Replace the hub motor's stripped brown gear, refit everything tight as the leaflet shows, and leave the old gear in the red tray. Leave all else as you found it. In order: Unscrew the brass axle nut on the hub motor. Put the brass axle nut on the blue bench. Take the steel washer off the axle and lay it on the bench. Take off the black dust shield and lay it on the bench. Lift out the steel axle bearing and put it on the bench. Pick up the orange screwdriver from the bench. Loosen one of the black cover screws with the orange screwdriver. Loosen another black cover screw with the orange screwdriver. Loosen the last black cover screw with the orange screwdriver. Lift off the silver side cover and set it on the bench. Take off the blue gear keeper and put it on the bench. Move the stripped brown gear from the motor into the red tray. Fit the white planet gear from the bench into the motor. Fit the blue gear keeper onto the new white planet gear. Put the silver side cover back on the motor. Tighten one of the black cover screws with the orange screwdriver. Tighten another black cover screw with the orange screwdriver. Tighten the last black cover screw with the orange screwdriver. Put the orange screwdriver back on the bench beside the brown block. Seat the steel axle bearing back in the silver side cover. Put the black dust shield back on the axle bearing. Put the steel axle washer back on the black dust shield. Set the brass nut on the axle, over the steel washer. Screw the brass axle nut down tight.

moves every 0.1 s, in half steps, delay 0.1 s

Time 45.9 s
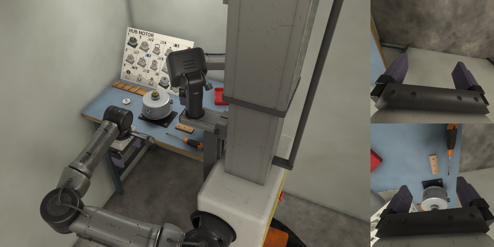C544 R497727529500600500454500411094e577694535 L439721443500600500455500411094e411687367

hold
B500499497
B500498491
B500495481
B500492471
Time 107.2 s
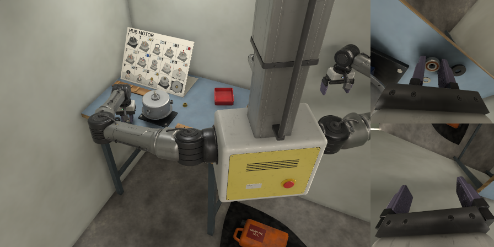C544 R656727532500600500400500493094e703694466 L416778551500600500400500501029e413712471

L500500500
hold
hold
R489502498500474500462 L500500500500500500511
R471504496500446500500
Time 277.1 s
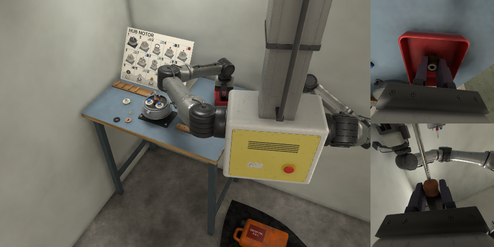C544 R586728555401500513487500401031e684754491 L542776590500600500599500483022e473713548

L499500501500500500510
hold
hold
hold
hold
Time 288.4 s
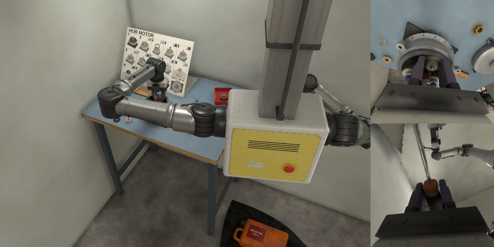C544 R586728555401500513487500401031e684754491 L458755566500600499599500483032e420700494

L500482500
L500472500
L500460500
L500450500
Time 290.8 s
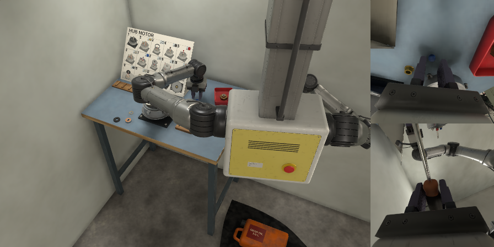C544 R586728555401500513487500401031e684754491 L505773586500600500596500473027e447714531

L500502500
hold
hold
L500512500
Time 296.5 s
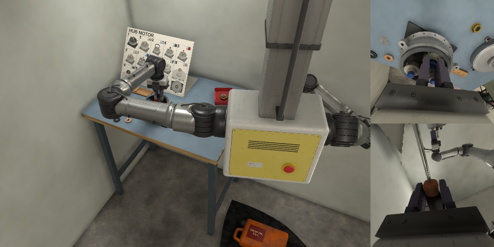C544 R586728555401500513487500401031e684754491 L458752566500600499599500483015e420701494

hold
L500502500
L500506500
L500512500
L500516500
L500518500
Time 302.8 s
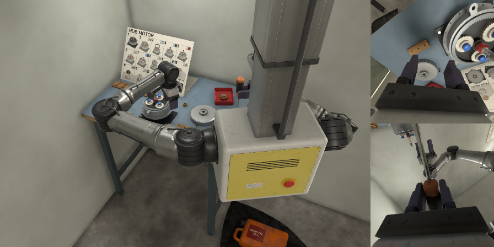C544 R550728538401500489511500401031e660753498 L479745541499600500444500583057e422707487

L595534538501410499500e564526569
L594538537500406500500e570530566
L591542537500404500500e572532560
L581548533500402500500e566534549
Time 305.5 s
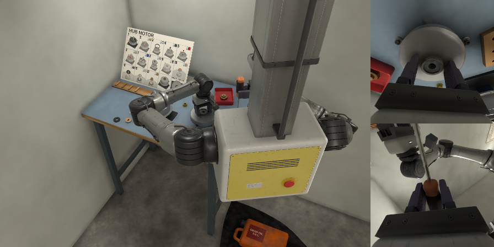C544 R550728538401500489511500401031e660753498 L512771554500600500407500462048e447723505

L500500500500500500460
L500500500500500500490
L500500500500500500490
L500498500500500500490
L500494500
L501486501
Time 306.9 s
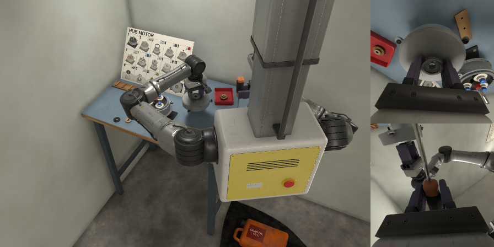C544 R550728538401500489511500401031e660753498 L500742554500600500407500463044e438709502

L420420508
L414426508
Re499500499 L410432507e462448465
L404438507e463450464
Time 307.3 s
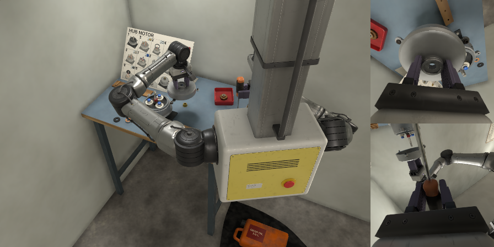C544 R550728538401500489511500401031e660753499 L482727556500600500407500463044e430699496

Re500498497 L398446508e466462463
L396466508e469484463
L400488506e473494467
L422522505e477508471
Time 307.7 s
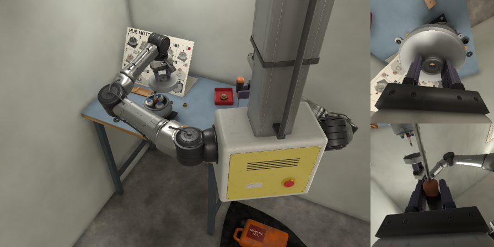C544 R550728538401500489511500401031e660753498 L461719558500600500407500463044e423695488

L451550504e483518480
L476562503
L493554502
L500544500
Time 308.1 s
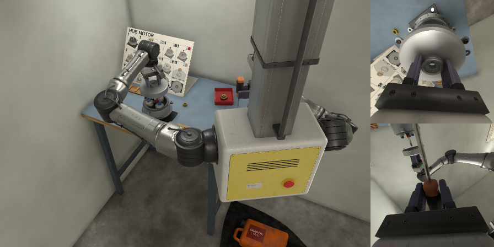C544 R550728538401500489511500401031e660753498 L454731558500600500407500463044e420699485

L501532501
L500520500
L501512501
hold
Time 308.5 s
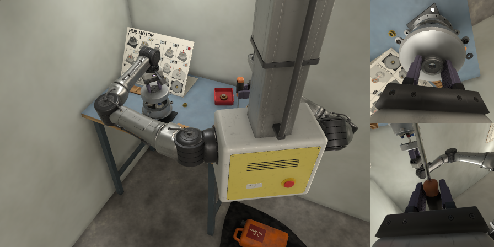C544 R550728538401500489511500401031e660753498 L454736558500600500407500463044e420701485

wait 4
L499496501
hold
hold
hold
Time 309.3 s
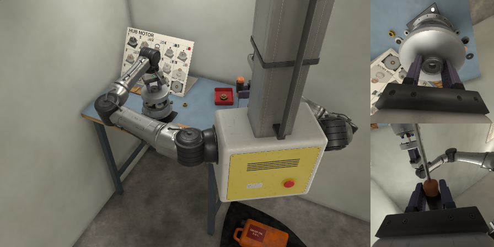C544 R550728538401500489511500401031e660753498 L454736558500600500407500463044e420701485

L500512500
L500524500
L500522500
L500512500
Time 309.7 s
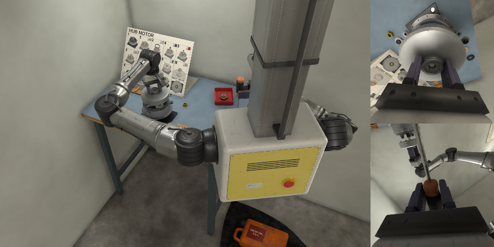C544 R550728538401500489511500401031e660753498 L454740558500600500407500463044e420703484

hold
L499500501
hold
hold
L500510500
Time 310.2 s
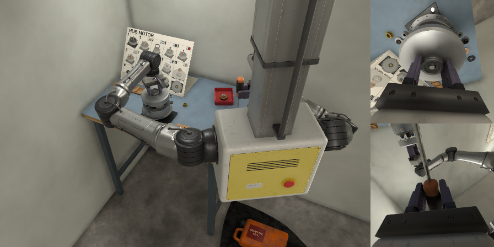C544 R550728538401500489511500401031e660753498 L454741558500600500407500463044e420703484

L500520500
L500526500
L500524500
L500520500
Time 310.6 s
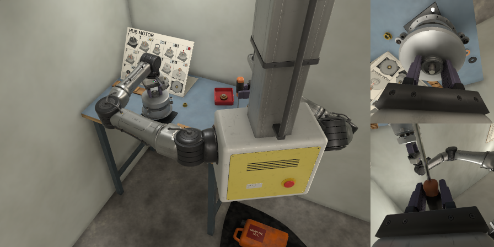C544 R550728538401500489511500401031e660753498 L454746558500600500407500463044e420705484

L499510501
L499504501
hold
hold
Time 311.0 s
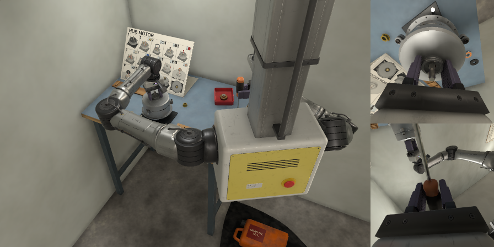C544 R550728538401500489511500401031e660753498 L454748558500600500407500463044e420706484

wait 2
L500498500
L500500500
L500502500
L500502500
hold
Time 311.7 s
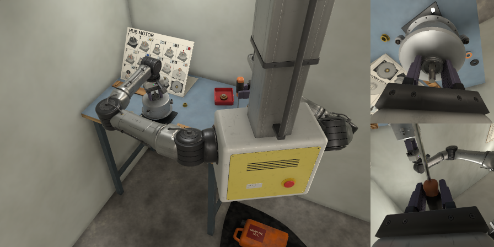C544 R550728538401500489511500401031e660753498 L454748558500600500407500462044e420706484

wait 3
L501500501
hold
hold
L500500500
hold
L500502500500500500510
L500502500500500500509
hold
L500502500
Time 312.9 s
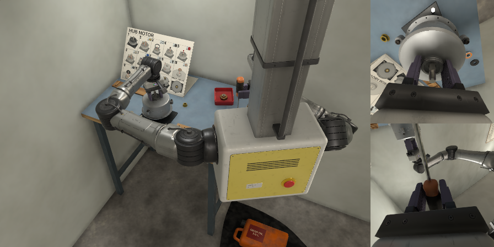C544 R550728538401500489511500401031e660753498 L454748558500600500407500462053e420707484

R494500500 L500500500
R466500496 L500494500
R434500492500502500500 L500486500
R416498488 L497476500
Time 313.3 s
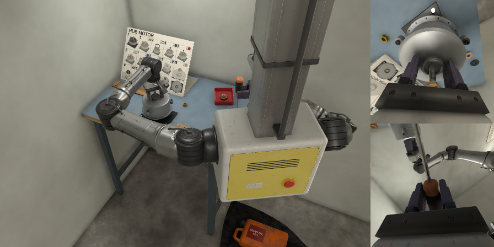C544 R546728537401500489511500401031e655754501 L454748558500600500407500462053e420706484

R415498490e445496537 L497468500
R416500491e442492537 L500456500e500476503
R419500491e441492533 L504446501
R422500491e441494530 L515430495500504500500
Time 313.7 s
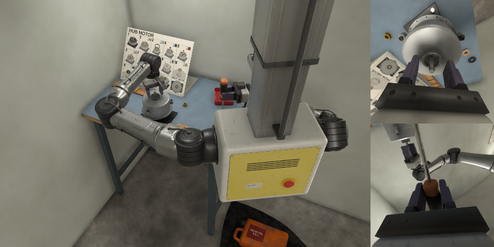C544 R528728535401500490510500401031e643753509 L454740558500600500407500462053e420702485

R427500494e445494525 L531416487500508500500
R440500494e451494521 L551414479500510500500
R450500495e460494515 L568424473499510499500
R463500496e468496511 L582436466499510499500e514464518
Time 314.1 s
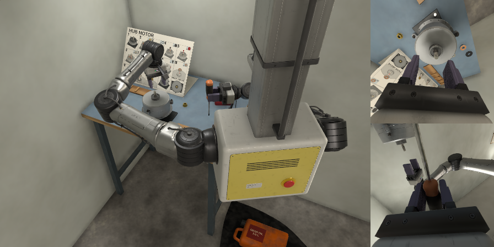C544 R512728534400500490510500400031e632752513 L464722554500600500405500468053e422696487

R473500497e476496508 L587442463500510500500e516452518
R486500498 L592450462500510500500e519444517
L594456462500512500500e525452523
L596462460499512499500e531460528
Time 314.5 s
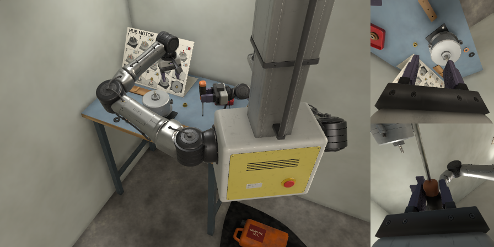C544 R508728533400500490510500400031e629751514 L480712547500600501403500475053e426685491

L599466460499512499500e537450528
L599470460499512499500e543450531
L594476462500512500500
L579488467500512500500
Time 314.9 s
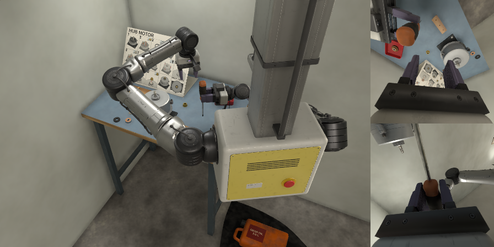C544 R508728533400500490510500400031e629751514 L500705539500600500401500483053e434676497

L561500474499512499500
L532504486
hold
hold
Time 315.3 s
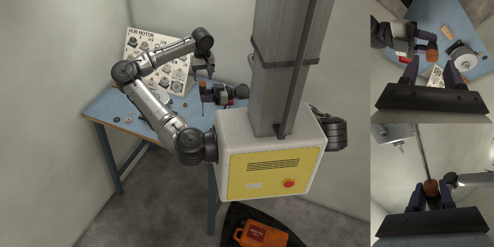C544 R509728533400500490510500400031e629751514 L511704534500600500401500490053e438676501

hold
L501524501
L501548501
L500560500
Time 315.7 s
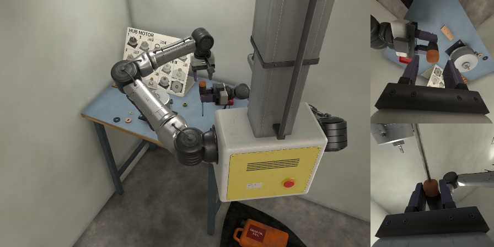C544 R508728534400500490510500400031e629751514 L511708534500600500401500490053e438678501

R500500500 L499554499
L499546499
L500536500
L500524500
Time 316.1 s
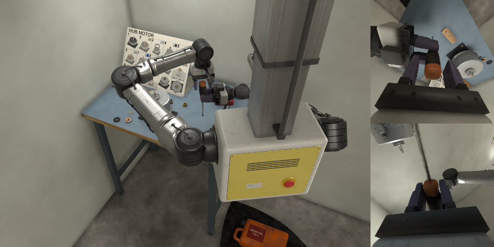C544 R508728533400500490510500400031e629751514 L511718534500600500401500490053e437684501

L500514500
L500506500
hold
L500500500500502500495
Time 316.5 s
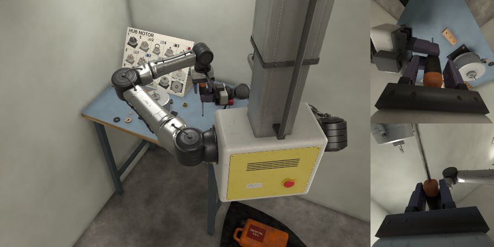C544 R508728533400500490510500400031e629751514 L511721534500600500401500490053e437685501

hold
hold
hold
L500498500500498500495
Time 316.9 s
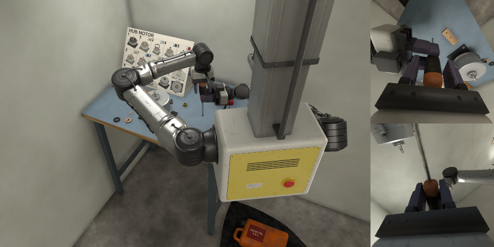C544 R508728533400500490510500400031e629751514 L511721534500600500400500491048e437685501

hold
L499500501500500500495
hold
L500500500500500500495
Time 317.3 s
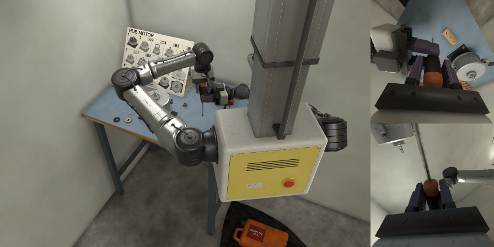C544 R508728533400500490510500400031e629751514 L511721534500600500400500490038e437685501

hold
L501500501500500500495
hold
L500500500500500500495
